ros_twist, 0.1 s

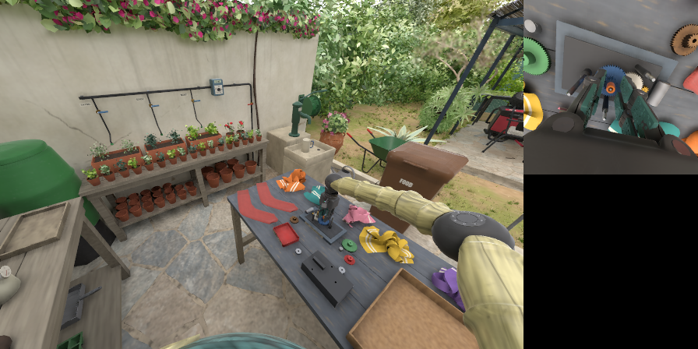R 865 199 80, -1 0 -100, 30 95 -1, 26. Base. Camera 120 55 812, 65 51 -56, 62 -78 0

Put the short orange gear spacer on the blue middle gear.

twist: {linear: {x: 0.000, y: 0.000, z: 0.000}, angular: {x: 0.00, y: 0.00, z: 0.00}}
gripper: {position: 0.026}
cmd_vel: {linear: {x: 0.000, y: 0.000}, angular: {z: 0.00}}
